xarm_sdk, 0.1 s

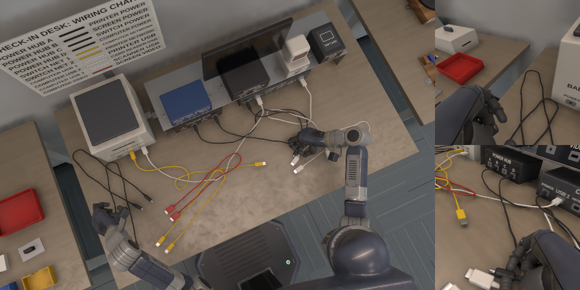R 372 -325 760, -22 42 -88, 89 46 0, 0, tips 19 38 106, 19 60 108, 6 44 66, -10 40 59, -21 39 53. L 457 331 873, 38 -29 -88, -61 -79 0, 13, tips 17 -27 107, 17 -67 108, 7 -43 74, -10 -40 66, -22 -39 59. Base. Camera 302 36 1996, 17 -8 -98, -42 -91 0
right.set_servo_cartesian([371.6, -325.4, 759.9, 179.8, -28.1, 117.5])
right.set_gripper_position(0)
right.move_thumb(18.9, 37.8, 106.3)
right.move_index(18.6, 60.5, 107.7)
right.move_middle(6.2, 43.8, 66.1)
right.move_ring(-9.9, 40.1, 59.2)
right.move_little(-21.2, 39.3, 53.4)
left.set_servo_cartesian([457.0, 330.8, 873.4, 180.0, -28.3, -37.4])
left.set_gripper_position(117)
left.move_thumb(17.0, -27.0, 106.5)
left.move_index(17.2, -67.1, 108.1)
left.move_middle(6.5, -43.3, 74.5)
left.move_ring(-9.8, -39.9, 65.8)
left.move_little(-21.6, -39.1, 59.4)
base.move(0.0, 0.0, 0.0)

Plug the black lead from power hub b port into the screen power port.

right.set_servo_cartesian([371.2, -324.0, 771.3, 179.9, -28.1, 116.5])
right.move_thumb(21.9, 63.8, 86.2)
right.move_index(24.6, 34.5, 88.7)
right.move_middle(6.1, 43.8, 63.9)
right.move_ring(-9.9, 41.1, 56.6)
right.move_little(-21.1, 40.3, 51.8)
left.set_servo_cartesian([456.9, 330.9, 873.4, 180.0, -28.3, -37.4])
left.set_gripper_position(119)
left.move_thumb(17.3, -27.2, 106.8)
left.move_index(16.6, -67.6, 108.2)
left.move_middle(6.5, -43.3, 74.6)
left.move_ring(-9.8, -39.9, 65.9)
left.move_little(-21.5, -38.6, 59.5)
base.move(0.2, 0.1, 0.0)
